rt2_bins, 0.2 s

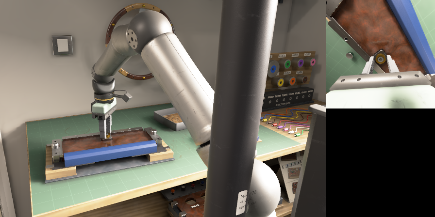R 620 127 922, 1 1 -100, -80 61 0, 37. Base. Camera -287 352 1333, 84 -43 -32, -44 -90 2

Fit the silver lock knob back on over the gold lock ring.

0 132 125 136 128 128 128 169 128 128 128
